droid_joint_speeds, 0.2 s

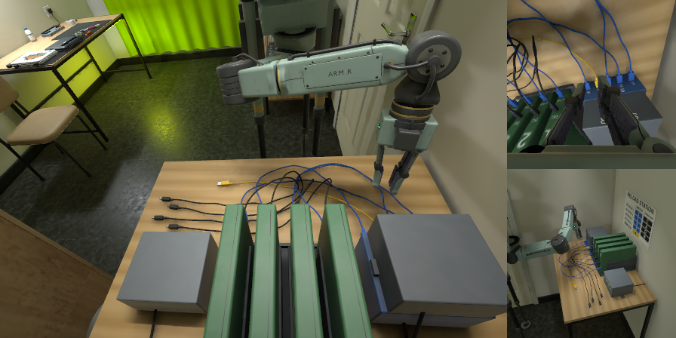R joints 37 106 -74 101 94 -101 87, 740 113 161, 23 -9 -97, 38 93 1, 21. Torso joints 588. Camera 1054 -142 592, -67 -5 -74, 5 99 -11

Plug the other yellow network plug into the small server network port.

[0.69, 0.01, 0.18, 0.51, 0.21, -0.08, 0.45, 0.83, 0.008]
